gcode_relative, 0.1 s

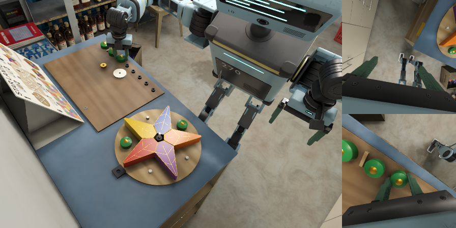R 301 -536 25, 0 0 -100, -59 81 0, 43. L 377 251 238, 0 0 -100, 0 -100 0, 110. Base. Camera 934 151 784, -53 -30 -79, -59 80 9

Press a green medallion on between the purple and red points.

T1 G91 G1 X0.0 Y0.0 Z8.0 A0.0 B0.0 C0.0 S33.4
